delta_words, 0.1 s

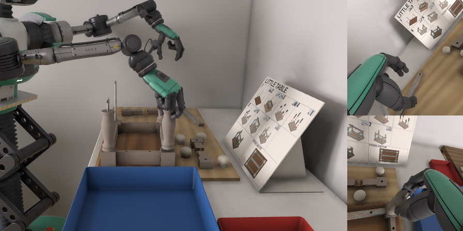R 0 262 951, 6 97 25, 91 5 -42, 26, tips 16 23 126, 20 65 125, 4 63 125, -10 40 66, -21 39 60. L -14 150 1420, 0 100 1, -97 0 25, 54, tips 15 -12 125, 23 -81 126, 6 -81 126, -10 -40 66, -22 -39 60. Base. Camera 459, 1 27 96, 100 -4 0

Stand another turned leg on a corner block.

R down 7 close 15t501516497i500490497m500494498r500500500l500500500 L right 0 close 1t500500500i500500500m499499500r500501500l501500500 B500500500
